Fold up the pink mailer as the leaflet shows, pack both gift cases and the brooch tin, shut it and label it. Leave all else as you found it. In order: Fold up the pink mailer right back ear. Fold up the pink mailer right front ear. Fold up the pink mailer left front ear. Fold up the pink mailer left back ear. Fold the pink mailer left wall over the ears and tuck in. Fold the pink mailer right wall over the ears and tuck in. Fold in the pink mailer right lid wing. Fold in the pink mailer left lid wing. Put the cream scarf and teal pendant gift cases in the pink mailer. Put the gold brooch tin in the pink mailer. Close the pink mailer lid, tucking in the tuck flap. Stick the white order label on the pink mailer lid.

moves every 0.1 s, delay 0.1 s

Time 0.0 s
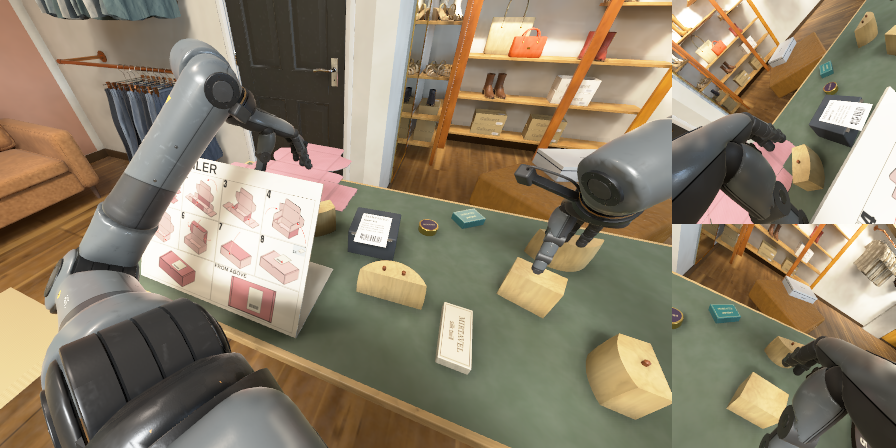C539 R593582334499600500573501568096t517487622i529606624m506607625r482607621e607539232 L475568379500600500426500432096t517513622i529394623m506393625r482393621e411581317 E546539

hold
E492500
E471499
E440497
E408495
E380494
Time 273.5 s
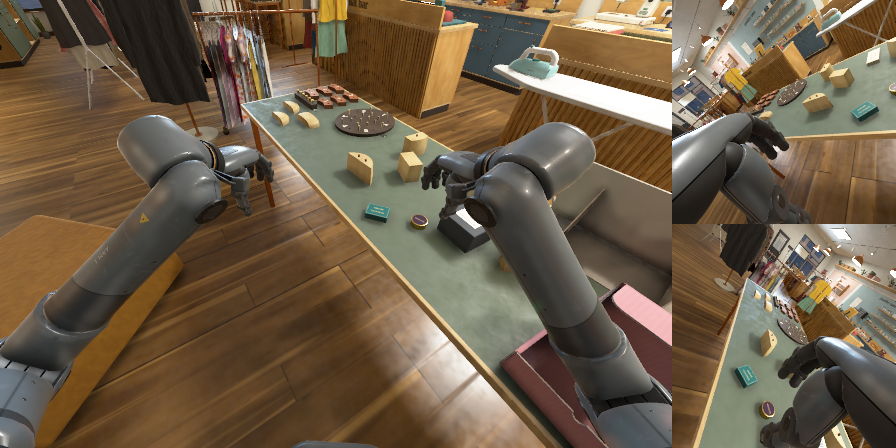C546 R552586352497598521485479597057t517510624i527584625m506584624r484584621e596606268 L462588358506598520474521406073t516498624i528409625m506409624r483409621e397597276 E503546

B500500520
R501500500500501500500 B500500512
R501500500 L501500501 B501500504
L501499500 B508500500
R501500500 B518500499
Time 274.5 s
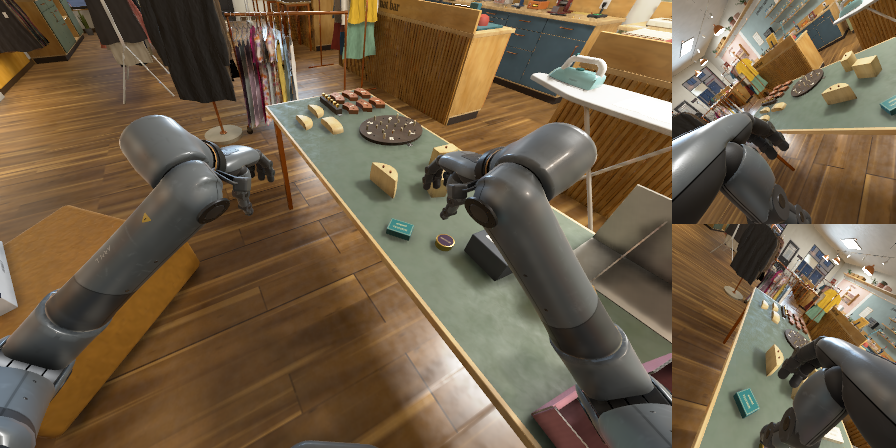C546 R553586352497598521486479597057t517510624i527584625m506584624r484584621e597606270 L463587359506598520474521406073t516498624i528409625m506409624r483409621e398597281 E503546

B564500500
B564500501
B562500501
B558500501
B553500501
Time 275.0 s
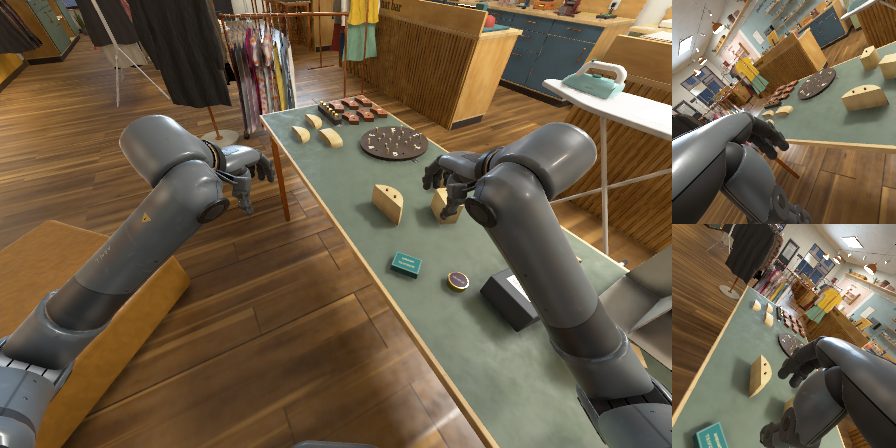C546 R553586352497598520486479597057t517510624i527584625m506584624r484584621e597606269 L463588358505598520474521406073t516498624i528409625m506409624r483409621e398597280 E503546

B544500501
B535500501
B524500501
B512500500
B503500494
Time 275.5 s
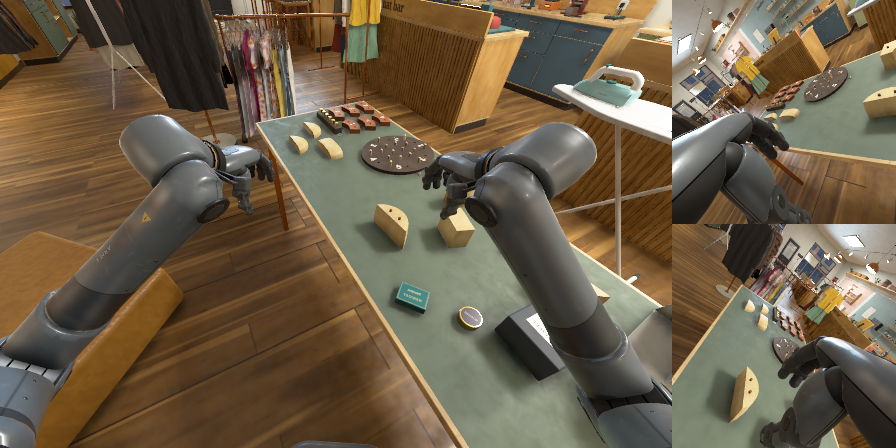C546 R553587352497598520486480597057t517510624i527584625m506584624r484584621e597606266 L463588358505598520474520406073t516498624i528409625m506409624r483409621e397597277 E503546

B503500480
B506500462
R502501502 L503501502 B509500447
R503503503 B510500443
B509500449
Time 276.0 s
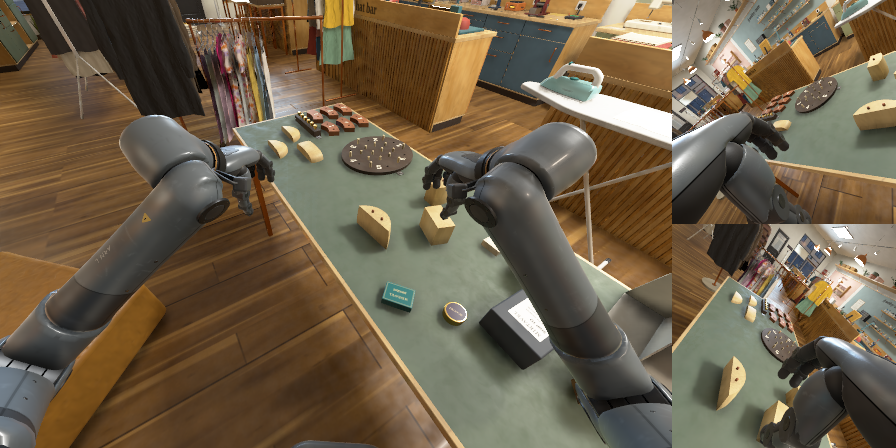C546 R553586352497598521486479597057t517510624i527584625m506584624r484584621e598606265 L463588358506598520474521406073t516498624i528409625m506409624r483409621e399597280 E503546

B506500463
B503500483
R497498499 L496499498
hold
hold
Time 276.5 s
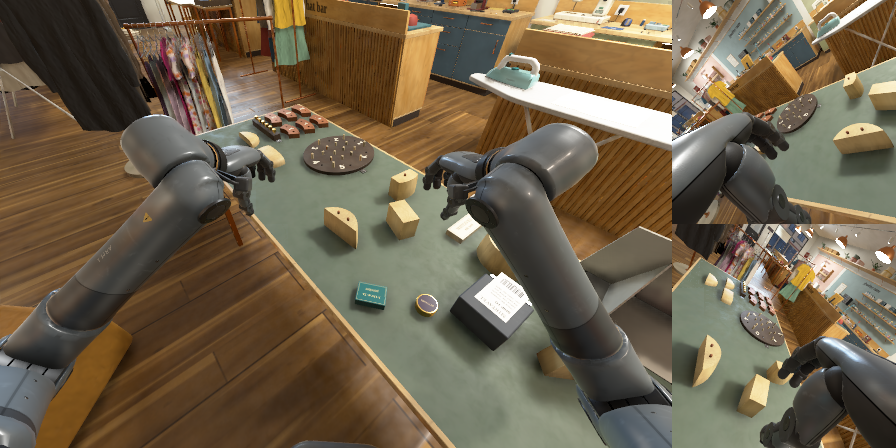C546 R553586352497598521486479597057t517510624i527584625m506584624r484584621e597606267 L463587359505598520474521406073t516498624i528409625m506409624r483409621e397597277 E503546

hold
hold
hold
hold
R513505517499496496500t500498500i500501500m500502500r500502500 L512503500500508500500t500501500i500498500m500498500r500498500
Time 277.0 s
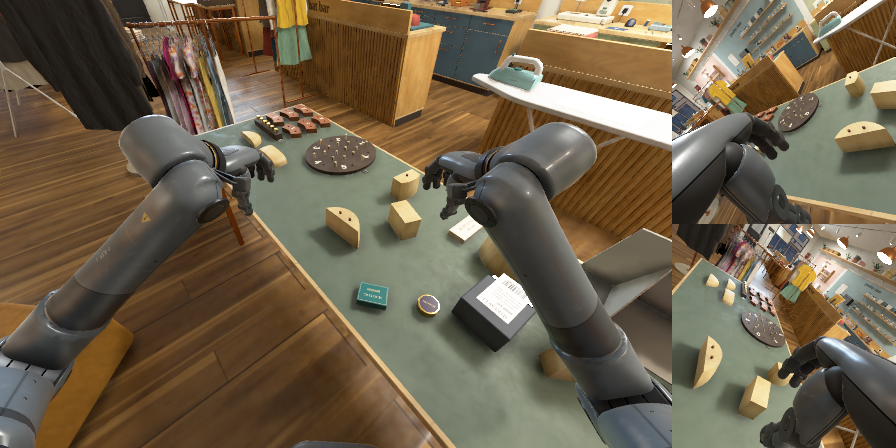C546 R553586352497598521486479597057t517510624i527584625m506584624r484584621e597606267 L463587359505598520474521406073t516498624i528409625m506409624r483409621e397597277 E503546

R527511534499491492500t500493500i501507500m500507500r499507500 L524506499500516501500t500507500i501493500m500492500r499493500
R533515540499490491500t500491500i501509500m500509500r499509500 L530507500499519501500t501511499i501489500m500487500r499490500
R534516539499490491500 L531507499499519501500t501510499i501491500r499491500
R535517535499490491500 L528507498500519501500m500494500r499493500
R535519531499490491500 L526508497499519500500i500498500
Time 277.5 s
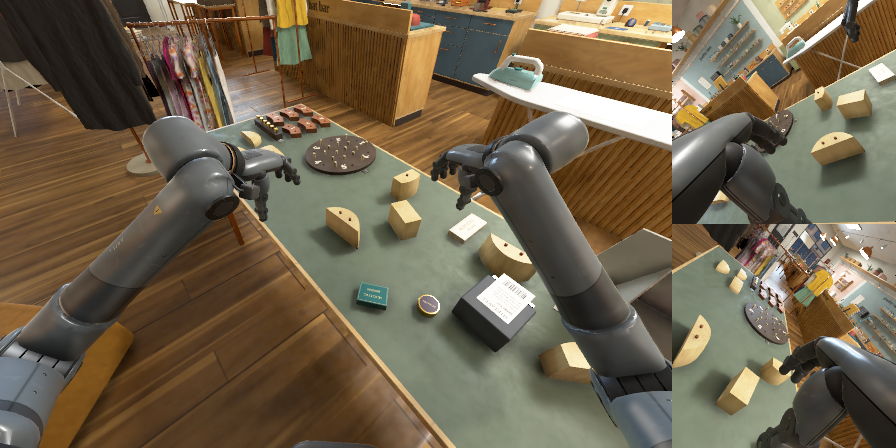C546 R567593369508598518468485594075t517501624i528592625m506593624r483593621e601599271 L476591357509598517447519418096t517510623i529397625m506396624r482398621e400597281 E503546

R536522530500490491500 L527508496499519500500
R536525528500490492500 L529509495499519500500
R536529525499491492500 L529510494500519500500
R535532522499492492500 L528512493500519501500
R533536519500492492500 L527513491499519501500
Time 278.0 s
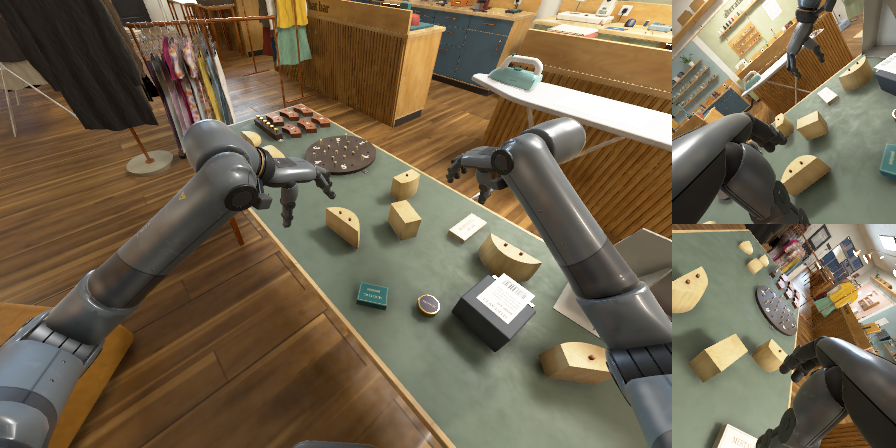C546 R587607384520596518450494587076t517501624i528593625m506593624r483593621e604593274 L492596354513598512420518442096t517511623i529398625m506395624r482395621e405597287 E503546

R530540516500492493500 L527513490499519500500
R525544512500494495500 L527514490499519500500
R519547508500496496500 L527514490500519501500
R511550504 L525516489500519501500
R504548502 L524518488499519500500
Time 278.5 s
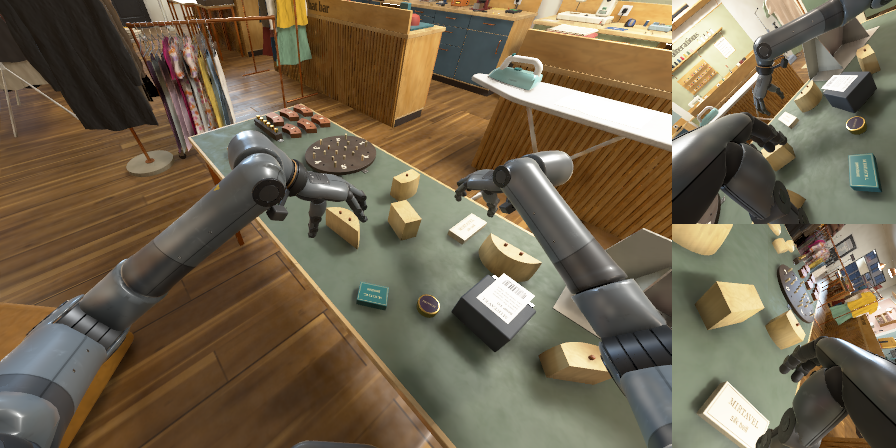C546 R601630391527594520441500580076t517501624i528593625m506593624r483593621e601595276 L506604348515599506405516475096t517511623i529398625m506395624r482395621e412597292 E503546

R500530500 L525522486499519500500
R500510499 L525526484499519501500
L523529482499519501500
L521531483500518500500
R500499500 L517535486500515500500
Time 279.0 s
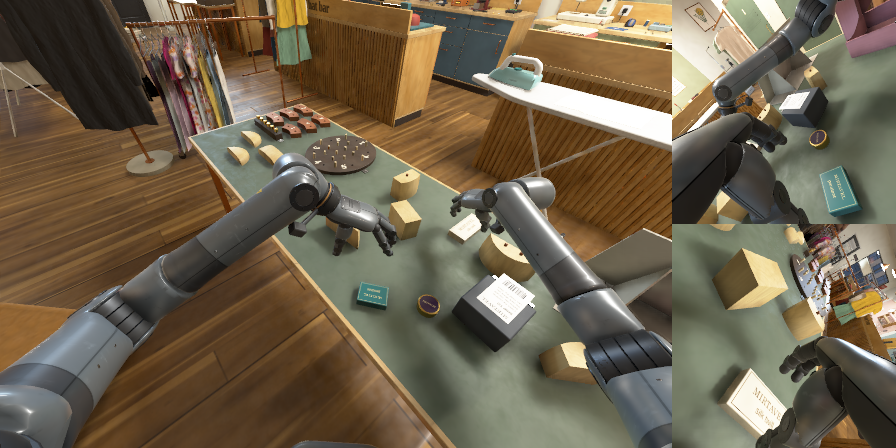C546 R602641392527594520441500581076t517501624i528593625m506593624r483593621e600597276 L519618340514599499402514510096t517511623i529398625m506395624r482395621e421599296 E503546

L514541489499511500500
L508548493499506500500
L503548497
L500530499
L499511499501500500500
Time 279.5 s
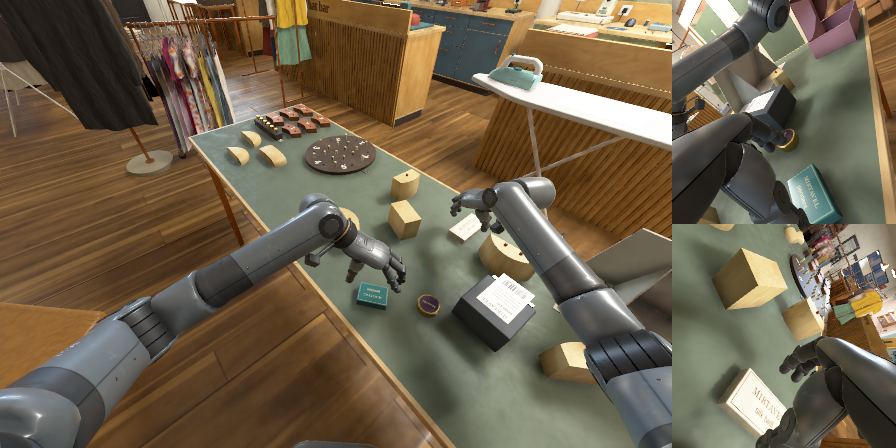C546 R602641392528594520441500581076t517501624i528593625m506593624r483593621e600597276 L524641335513599496404514524096t517511623i529398625m506395624r482395621e425604292 E503546

hold
L500499500
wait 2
L500499500
R500499500
L500499500
